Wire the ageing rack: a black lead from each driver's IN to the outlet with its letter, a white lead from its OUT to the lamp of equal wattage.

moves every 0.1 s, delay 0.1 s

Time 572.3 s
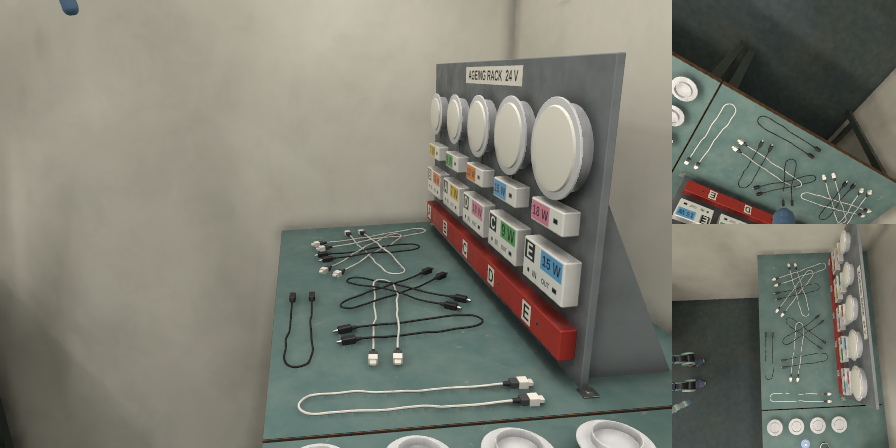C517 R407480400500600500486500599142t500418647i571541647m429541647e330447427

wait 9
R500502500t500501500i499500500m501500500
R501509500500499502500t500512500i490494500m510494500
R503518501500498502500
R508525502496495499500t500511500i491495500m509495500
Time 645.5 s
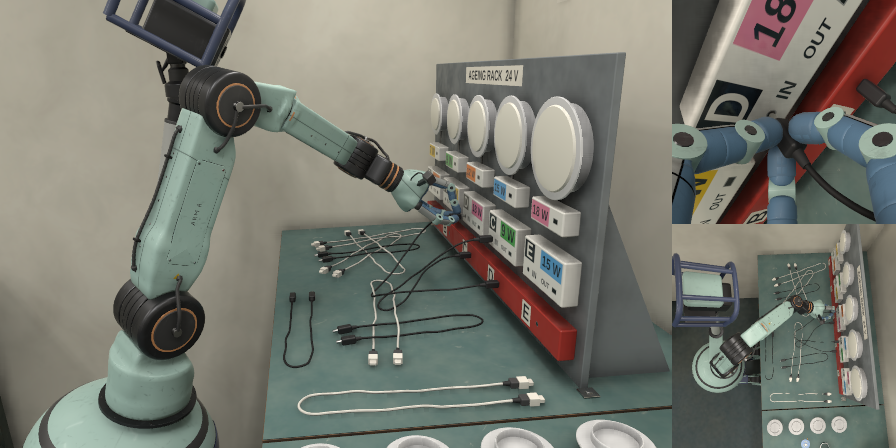C517 R562580521584554504446584496007t500490643i511506644m488505644e453511461

Rm520495488
hold
Ri480495488
Rt500503499
R502501500t500505497i477493485m523493485
R504502500t500510494i472490479m528490479
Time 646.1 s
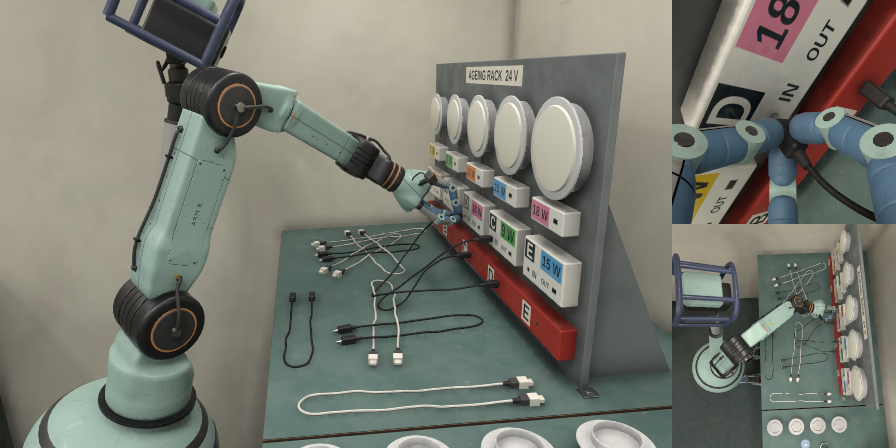C517 R562580522584555505446584496007t500491642i512506644m489506644e454511461

R506502500t500511494i471489479m529489478
R507502500
R508502499t500509495
R509503499i471489479m529489478
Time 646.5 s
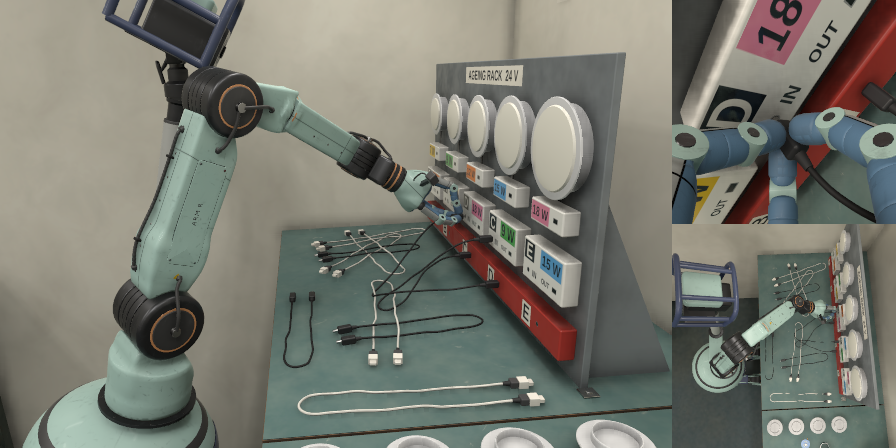C517 R563580522584554505446584496006t500493641i511506643m489506643e455512462

R510503500
Rt500512492i476486482m525486481
hold
hold
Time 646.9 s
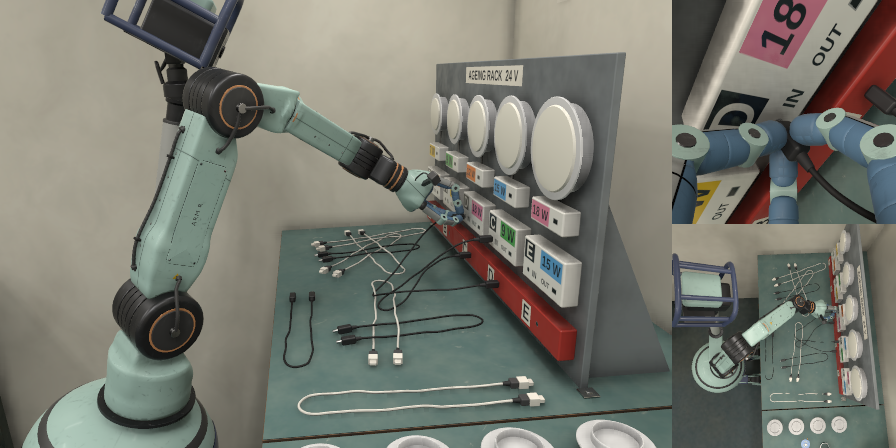C517 R564580522584554505446584496006t500493641i511506643m489506643e455512462

hold
R504502500t500510494i477488485m523488484
R502501500t500509495i479489486m522489486
R500501500t500508495i480490487m521490486
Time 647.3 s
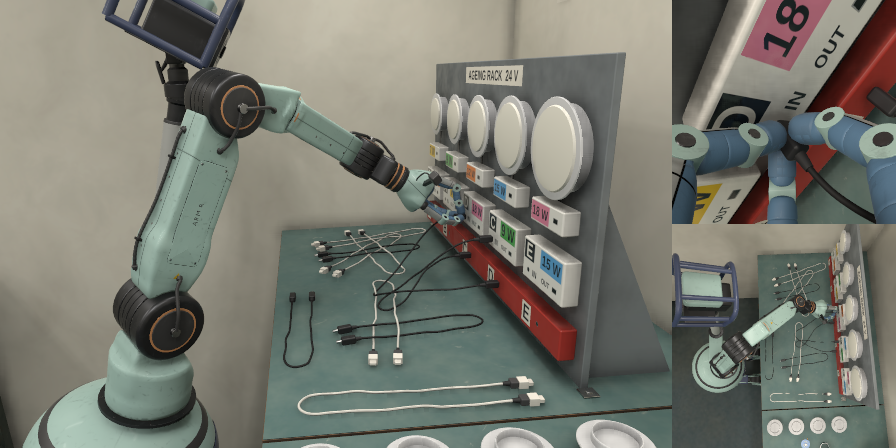C517 R565580522584554504446584496006t500493641i511506643m489505643e455512462

R499501500i480491487m520491487
R499500500t500508495i481491488
R499500500i481492488m519492488
Ri482492489
hold
Rt500506497i486494492m515494492
Rt500502499i495498498m505498498
Rt500499500i501501500m499500500
Rt500497500i502502500m497502500
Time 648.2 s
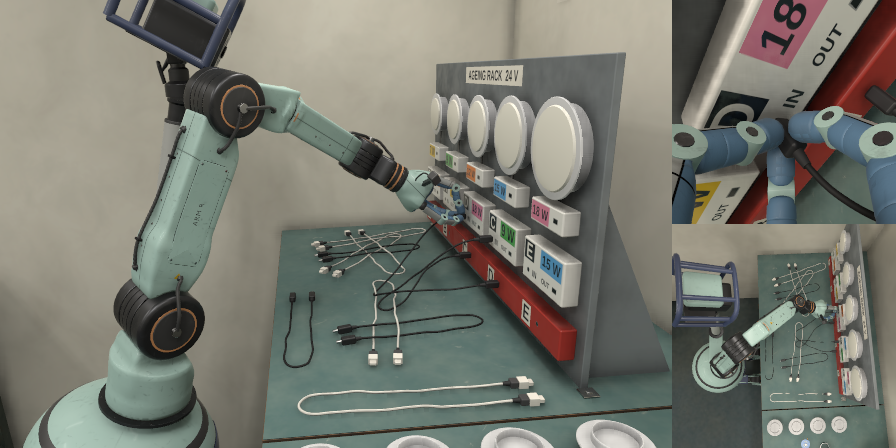C517 R564580522584554504446584496009t500490642i513505644m487505644e455512462

Rt500495500i504503500m496503500
Rt500490502i507505501m493506501
Rt500489504i507506502m494506502
Rt500491503i505504502m495504502
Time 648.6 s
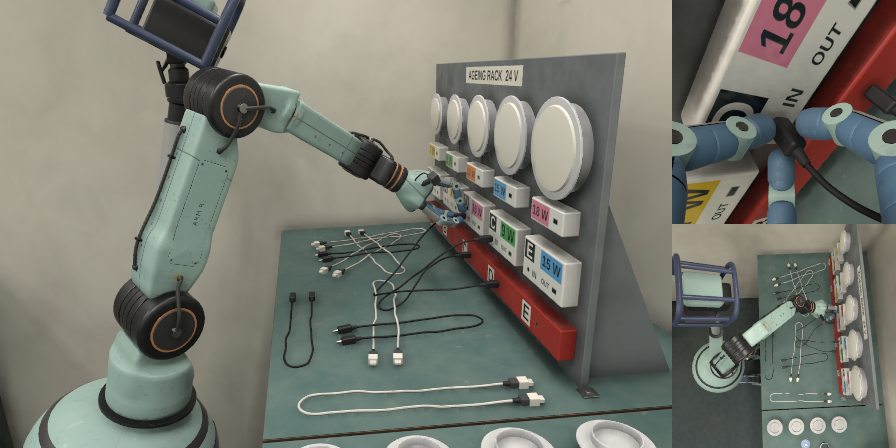C517 R564581522584554504446584496023t500484643i519510645m481510645e455512462

Rt500490504
R500499500t500489504i501501501m498501501
R499498500t500488505
Rt500487504
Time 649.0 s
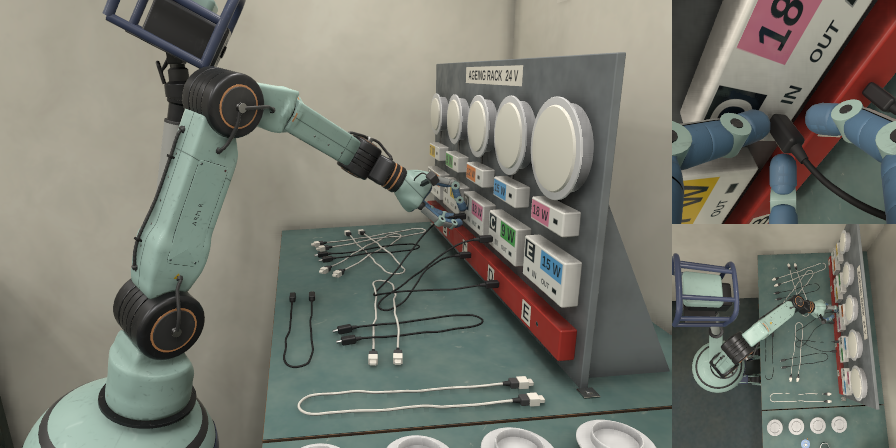C517 R563580522584554505446584496029t500480645i521512646m479512646e454512461

Rt500487504
Rt500487504m500501500
Rt500486504
R501498499t500495503i497498500m503499500
R495494499t500500501i494497498m506496498
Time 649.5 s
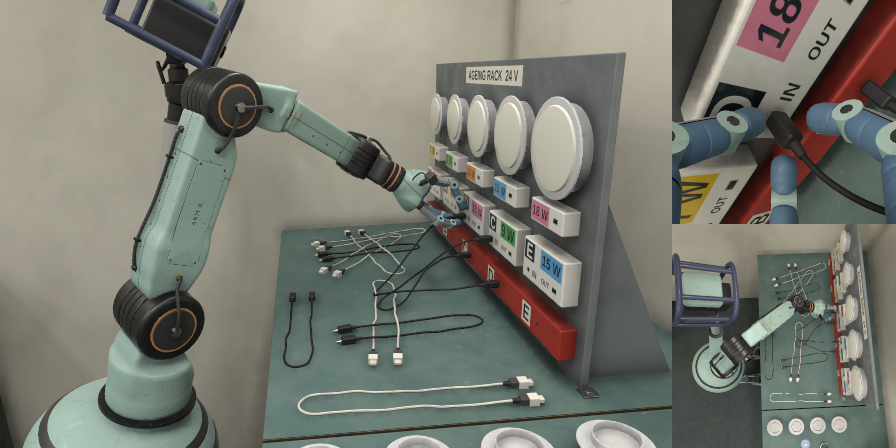C517 R562580522584554505446584496031t500478645i521512646m479512647e454511461

R488488498502500499500t500509497i486492493m514491493
R481480498506502499500t500519492i479488488m522487488
R478472496510506499500t500517492m518490490
R479466491514511500500t500493504i509505506m491506506
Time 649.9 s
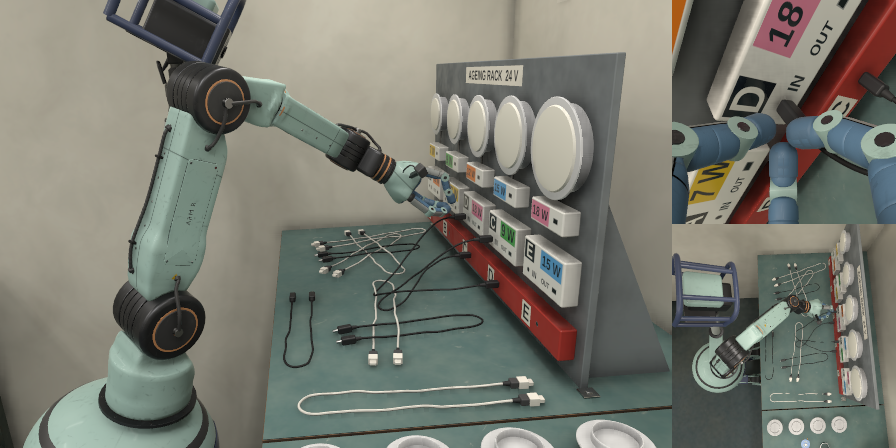C517 R556573521584553506447584503001t500489642i506503639m494503639e450509457

R483465487516515501500t500488506
R488469482517518502500
R491475477517521502500t500496501
R493483473516522503500m498501500
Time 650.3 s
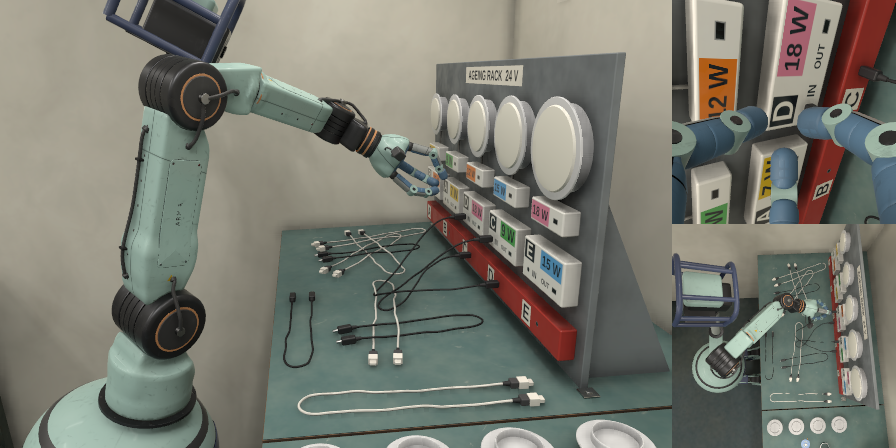C517 R550559514584555499449578536024t500479647i517509646m483510647e442507450

R492490469515522505500i501501500
R490498465512523506500
R488504461510524507500
R486512459509525508500
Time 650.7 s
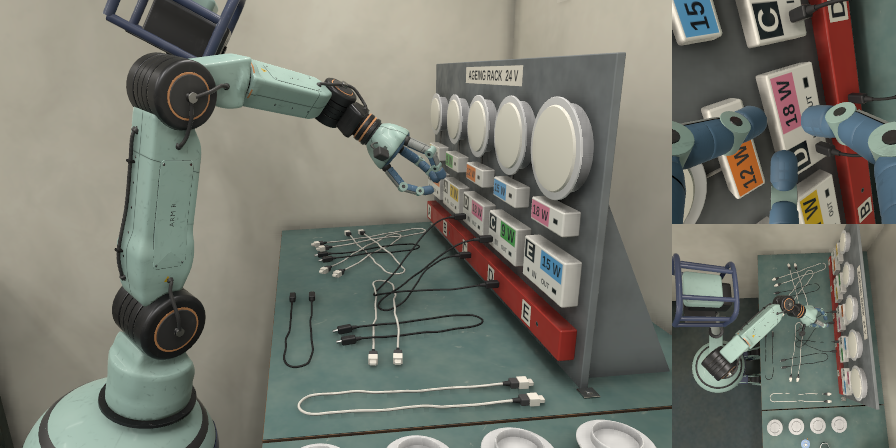C517 R545556496574564481464562569026t500479646i518510647m482510646e438506446

R484518457507525509500
R482524456504525510500
R480528456501525510500
R480533457499525511500
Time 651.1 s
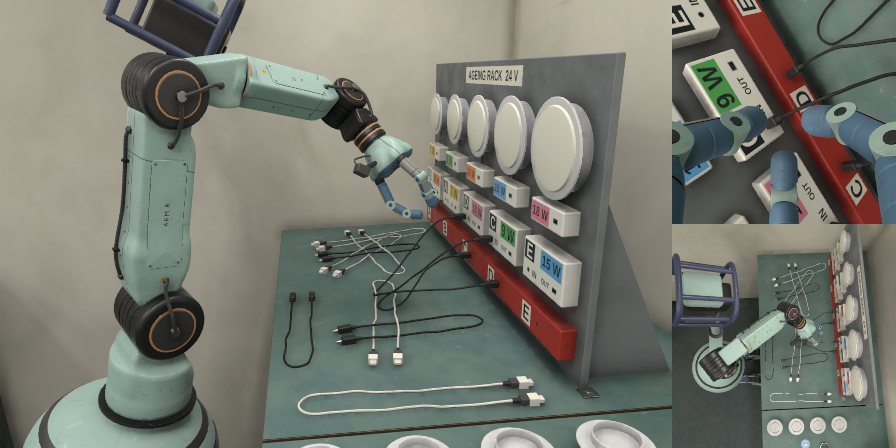C517 R538567476553575461485553583026t500479646i518511647m482511646e437506446

R480536458498524512500
R481538460496522513500
R481540462495521513500
R484540467494519513500
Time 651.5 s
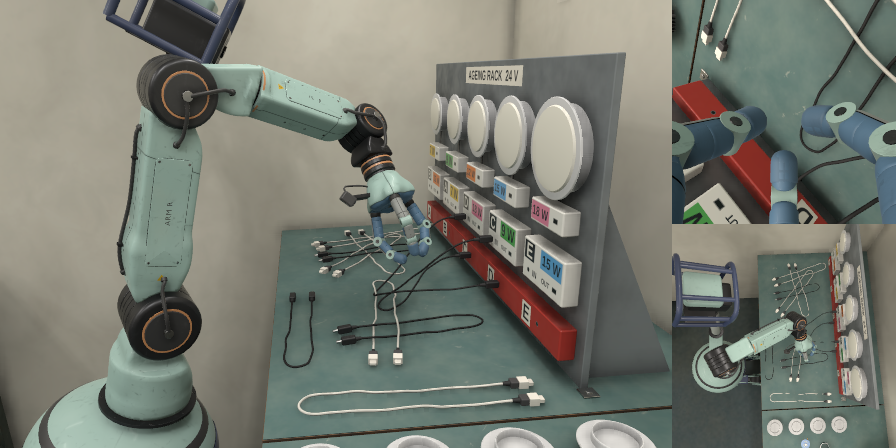C517 R530581460527580446502556583026t500479646i518511647m482511646e440507449

R487539472494517513500
R491535478495512511500
R494531483495508510500
R496523489496505507500
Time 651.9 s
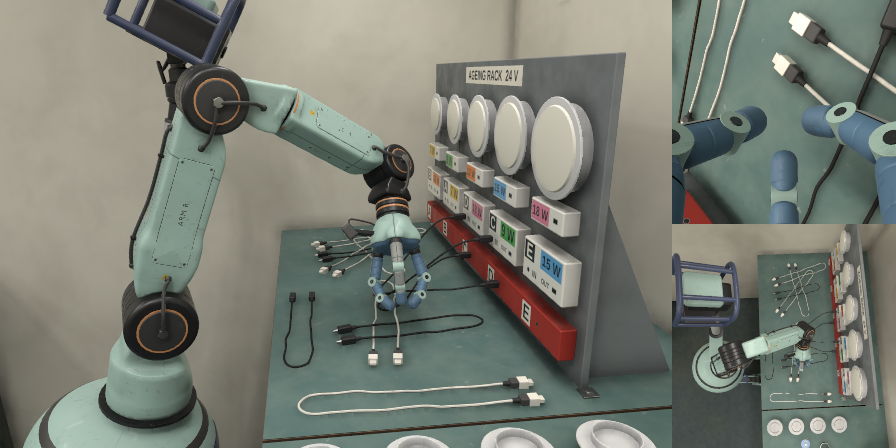C517 R524597447500577436510564576026t500479646i518511647m482511646e451510454

R498516493498503505500
R499508496499501503500
hold
hold
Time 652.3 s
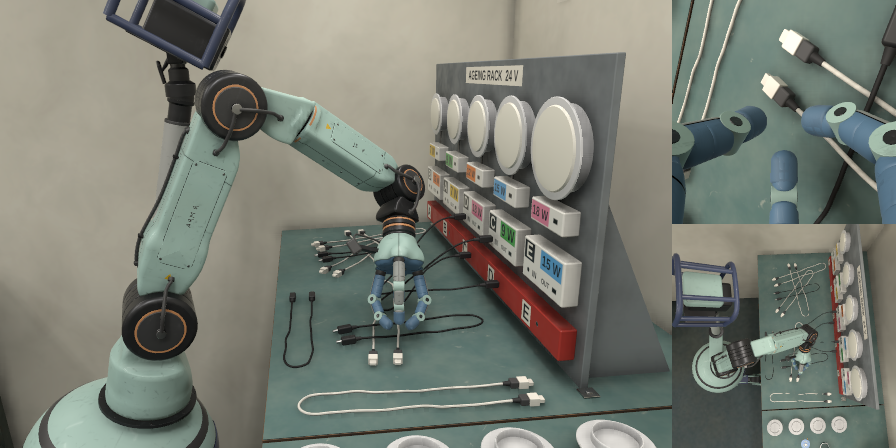C517 R523603445492574433508567574026t500479646i518511647m482511646e458513457

hold
R499503494
R497507488
R497508485
R497508484500501500500
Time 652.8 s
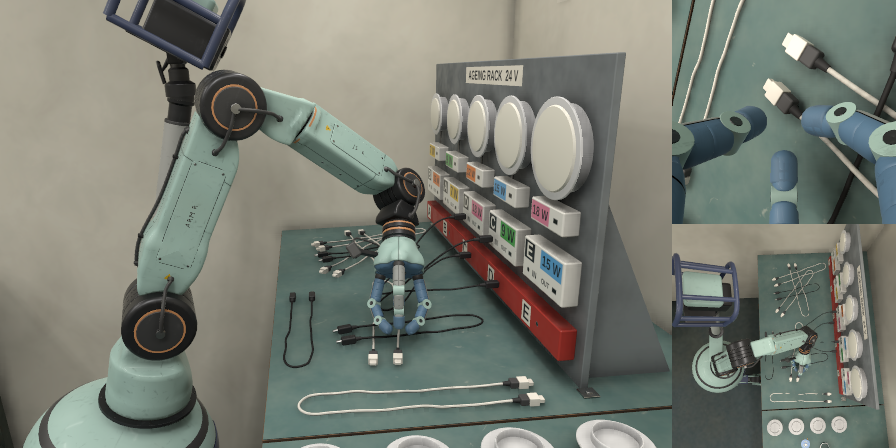C517 R523605442492574433508567574026t500479646i518511647m482511646e458512456

R497508484
R497508486
R498507491
R500506496
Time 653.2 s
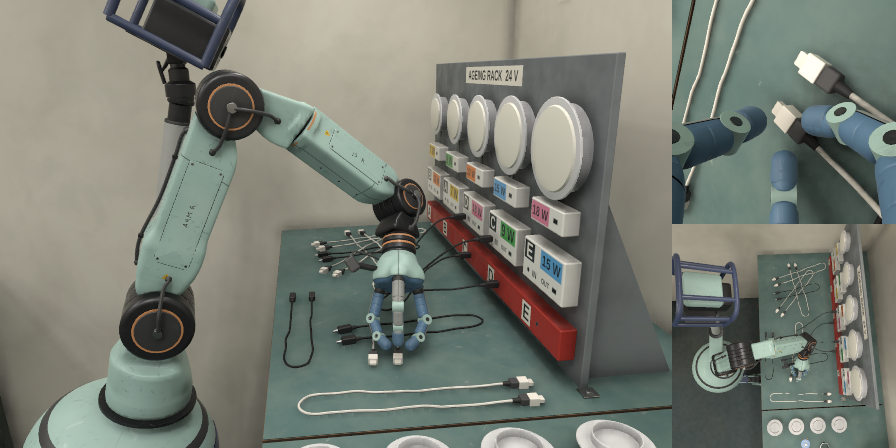C517 R521609434491574434509567574026t500479646i518511647m482511646e458512455

R500505499
R500504500
hold
hold
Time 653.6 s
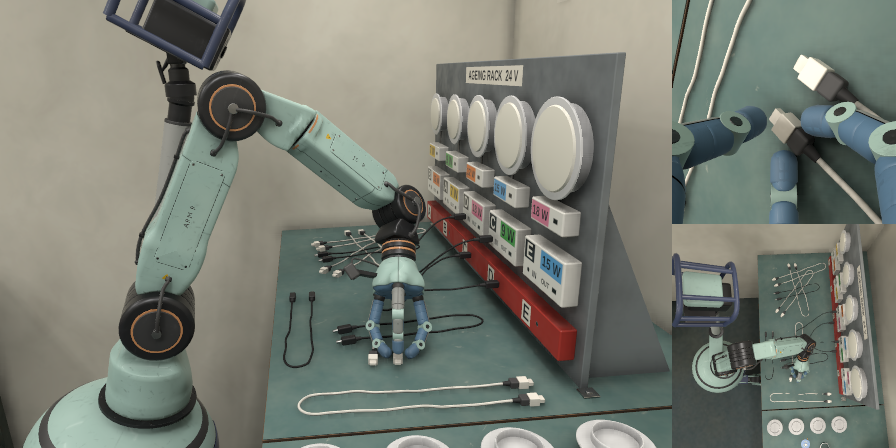C517 R521610434491574434509567574025t500479646i518509646m482510646e459513455

hold
Rt500502499i497500499m502499499
R500502500t500507497i490496496m509496496
Rt500513494i483491491m516491491
Rt500515493i481489489m519490489
Rm516492491
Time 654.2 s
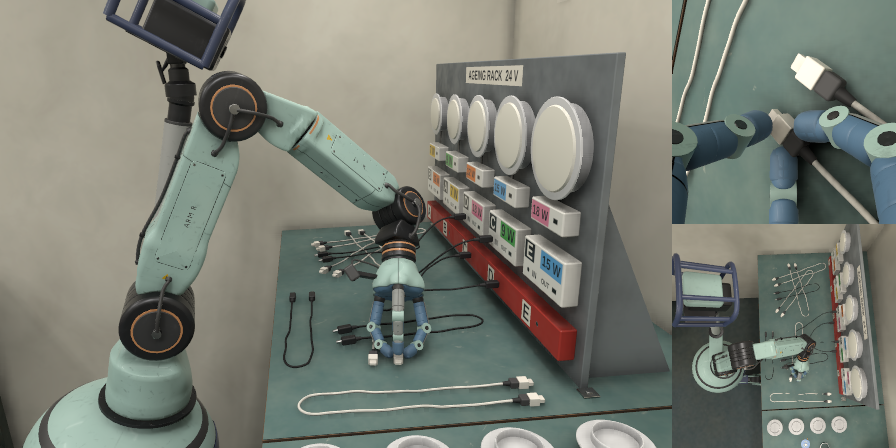C517 R521611434491574434509567574010t500488642i512505643m487505643e459513455

Rt500503499i487496494m513496494
Rt500502499i485496492m515496493
R500501500t500503499i484496491m516496492
R500502500i483496491
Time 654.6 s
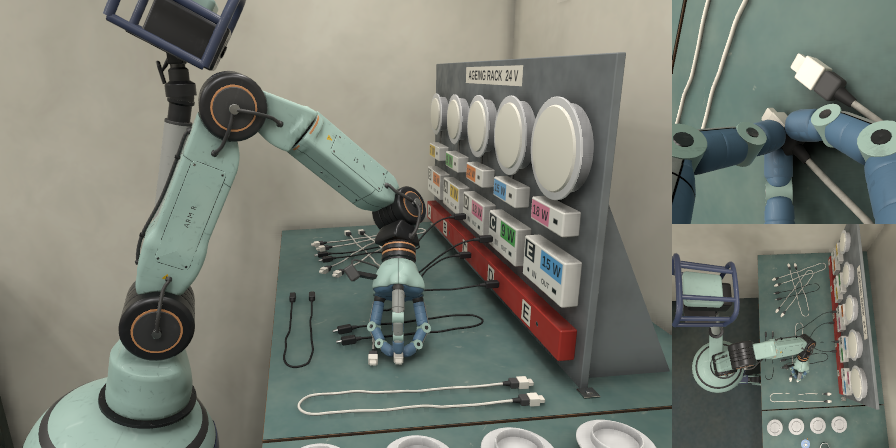C517 R521611434492574434509567574006t500492641i512503643m488503643e459513455

R500503500m517496491
R500503500
hold
R500503500
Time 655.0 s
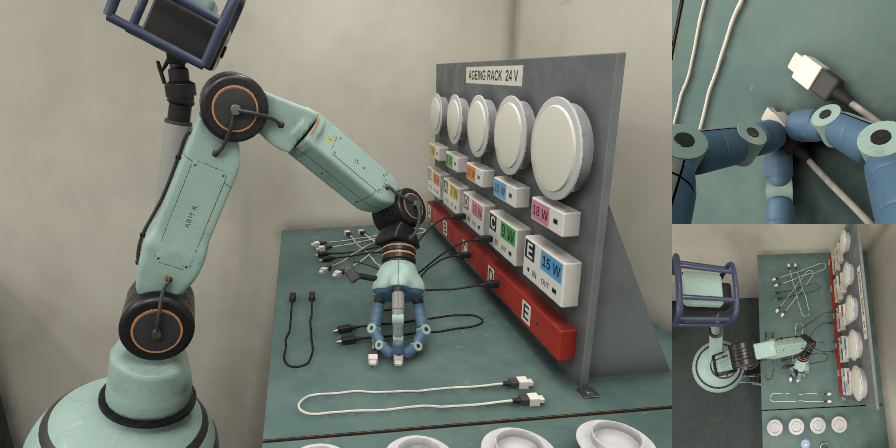C517 R521612434492574433509567574006t500492641i512503643m488503643e459513455

hold
Ri482496490
R500502499
hold
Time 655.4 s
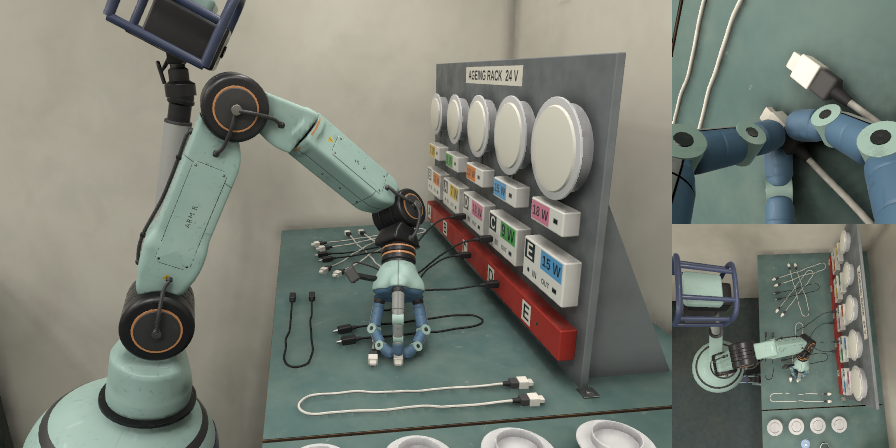C517 R521612434492574433509567573006t500492641i512503643m488503643e460513455

hold
hold
hold
R500498499
R500494499t500503499i482497490m518497490
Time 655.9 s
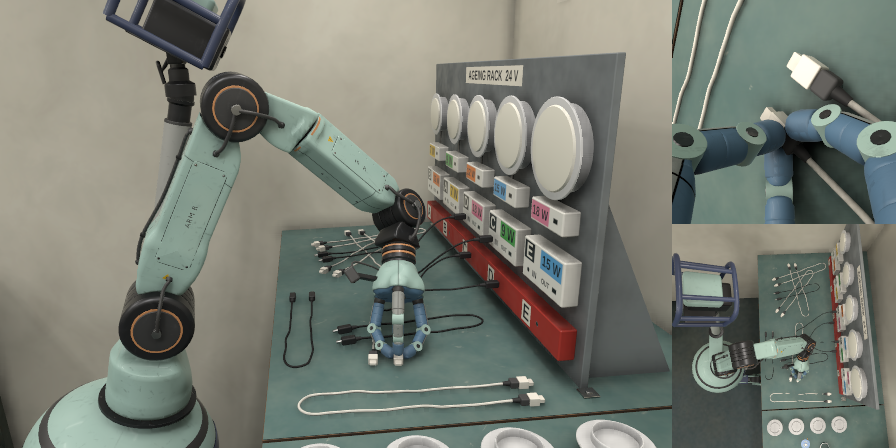C517 R521612434491574433509567574006t500492641i512503643m488503643e459513455

R500490500
R500487501
R500484503t500502499i481497490
R500483504
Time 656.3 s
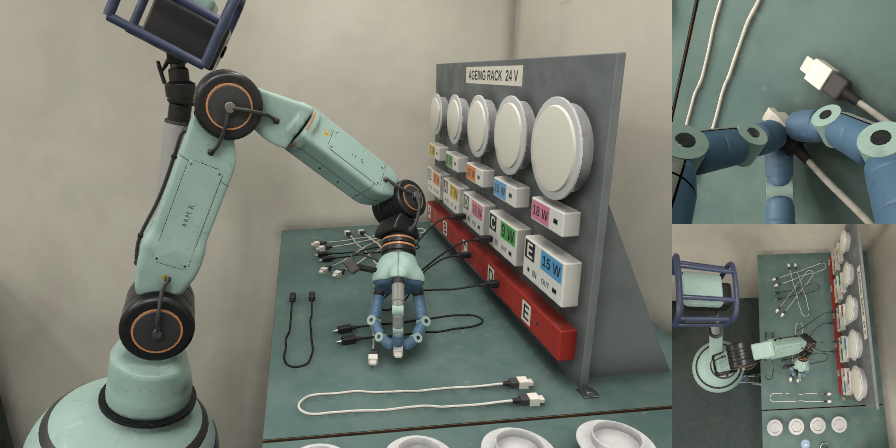C517 R521607434491574434509567574006t500493641i512503643m488503643e457512455

R500484504m519497490
R501487503
R501492502
hold
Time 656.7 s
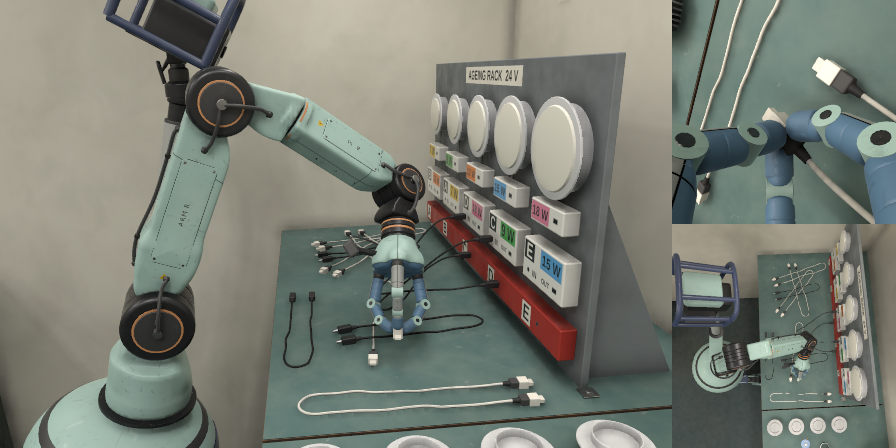C517 R522601436492574434509567574006t500493641i512503644m488503643e454511454

Ri481497489
hold
R500499500500500499500
R502492503501499497500
R504484508502496495500t500501500
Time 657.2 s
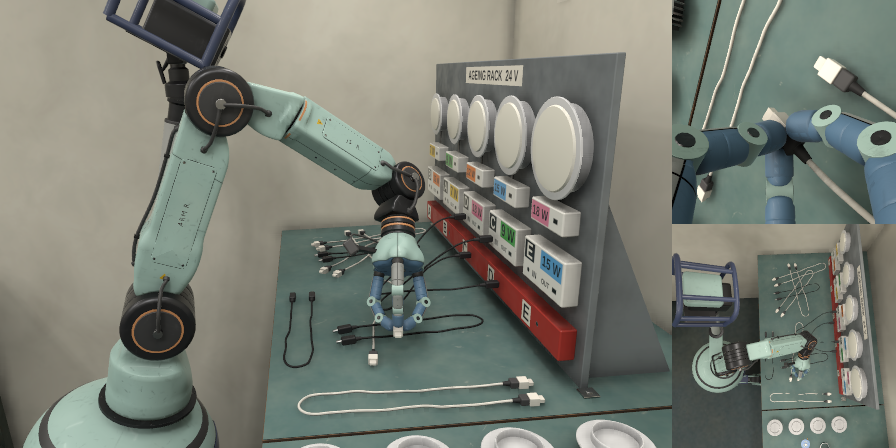C517 R522600436493575434510567574006t500493641i512503643m488503643e454511454

R505479513504492494500m520497489
R506478516505487494500i480497489
R507479521505481495500
R508481524505476496500
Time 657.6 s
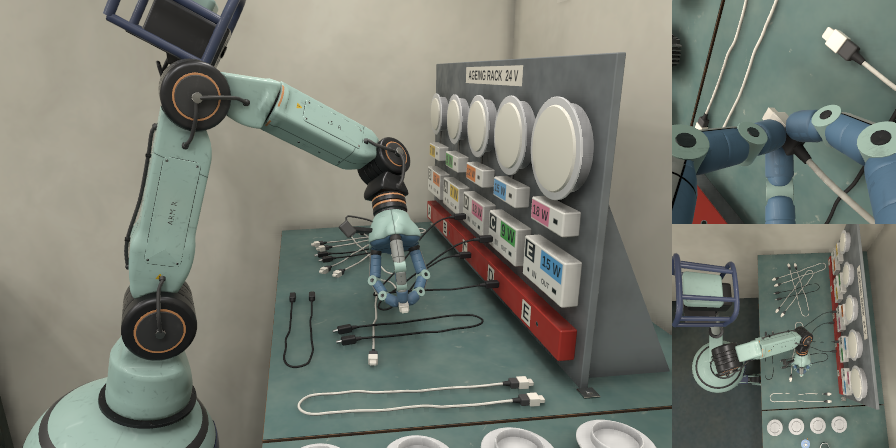C517 R525590444512579440500561580006t500492641i512503643m488504643e443507450

R508484526505474496500
R508487527504473497500
R509490528502473498500
R509492528501473498500t500501500
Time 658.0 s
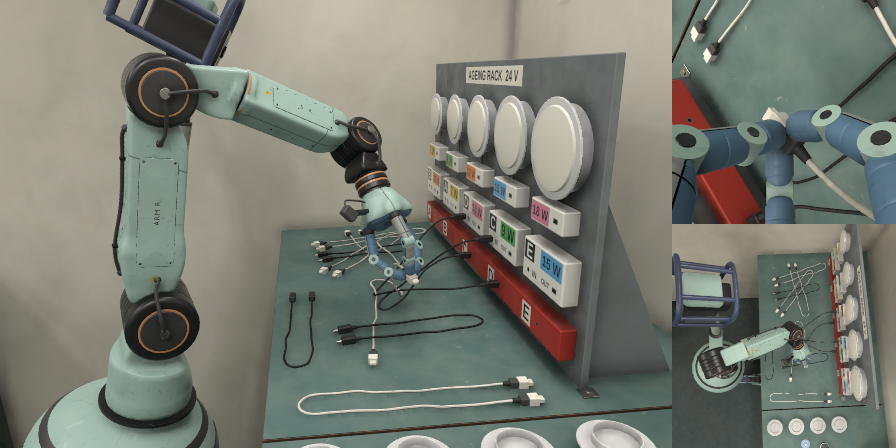C517 R529584455534581453474557578006t500492641i512503643m488504643e434506446

R510493528500472498500
R510495528499473498500
R511496529497473498500
R512497529496473497500
